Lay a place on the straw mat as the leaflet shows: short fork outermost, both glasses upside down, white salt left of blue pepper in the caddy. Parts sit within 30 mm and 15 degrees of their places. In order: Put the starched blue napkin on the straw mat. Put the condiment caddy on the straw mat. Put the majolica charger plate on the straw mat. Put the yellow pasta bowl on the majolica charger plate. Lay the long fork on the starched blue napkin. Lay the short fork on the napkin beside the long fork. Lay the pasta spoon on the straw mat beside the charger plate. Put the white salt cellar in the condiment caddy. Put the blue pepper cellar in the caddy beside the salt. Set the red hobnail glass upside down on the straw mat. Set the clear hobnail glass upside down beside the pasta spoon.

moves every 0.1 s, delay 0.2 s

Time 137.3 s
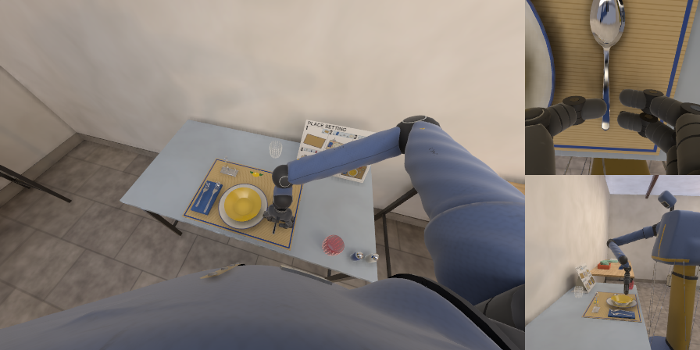C556 R520722323500600500596500471013t500481659i515517660m485517660e616597349 E504555

R498505479
R498509487
R499509494
hold
hold
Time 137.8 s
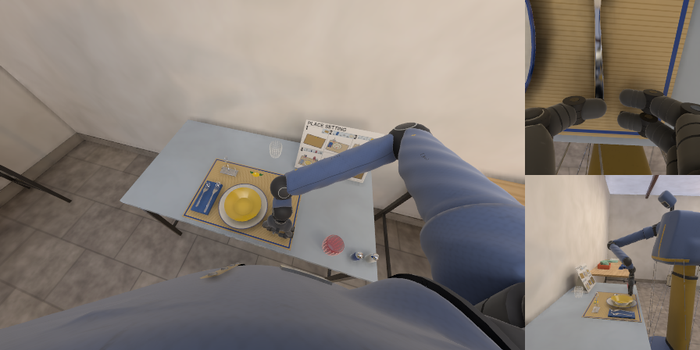C556 R519726314500600499596499471013t500481659i515517660m485517660e615603348 E504555

hold
R498500499
R498501499
R499503499
R499503500501501500500
R499503500
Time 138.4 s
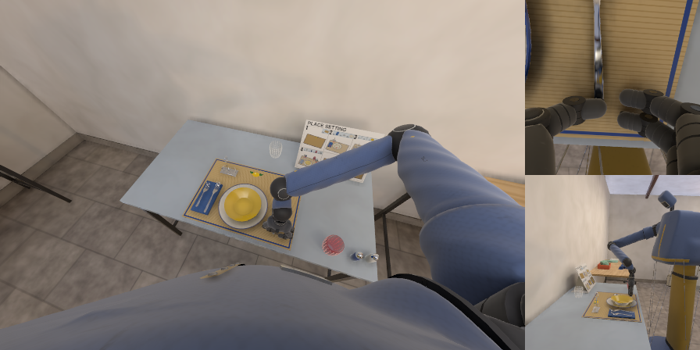C556 R519727314500600499596499471013t500481659i515517660m485517660e614603348 E504555

R499503499
R499503499
R500498499
R500498499
hold
